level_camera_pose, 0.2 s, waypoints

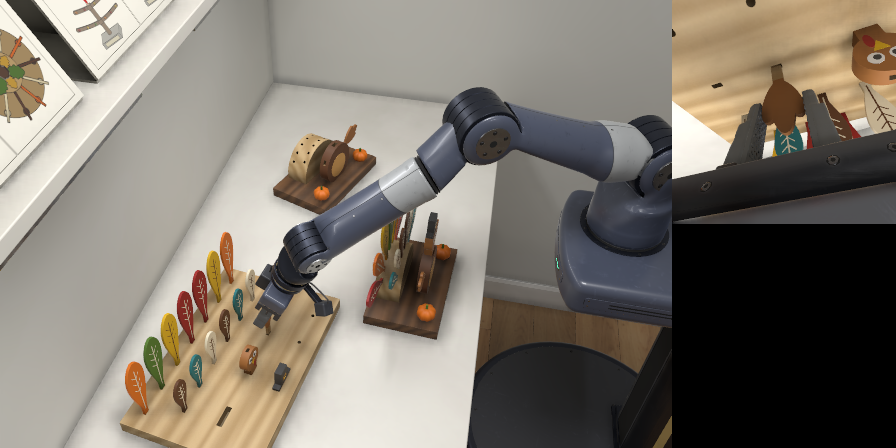R -137 1011 850, -40 91 14, -35 -1 -94, 37. Base. Camera 1096, 0 68 74, 100 0 0
R466753462460591514465499406037 B500500500

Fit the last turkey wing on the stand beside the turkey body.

R466746465461591516464501407000
